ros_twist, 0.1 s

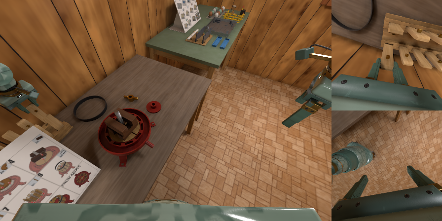R 365 -371 323, 1 1 -100, 70 -71 0, 110. L 490 613 161, 10 25 -96, -92 38 0, 33. Base. Camera 126 1 630, 61 1 -80, 1 -100 0

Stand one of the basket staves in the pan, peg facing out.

right_twist: {linear: {x: 0.000, y: 0.000, z: 0.000}, angular: {x: 0.00, y: 0.00, z: 0.00}}
right_gripper: {position: 0.110}
left_twist: {linear: {x: 0.075, y: -0.181, z: 0.078}, angular: {x: 0.00, y: -0.01, z: -1.42}}
left_gripper: {position: 0.000}
cmd_vel: {linear: {x: 0.000, y: 0.000}, angular: {z: 0.00}}
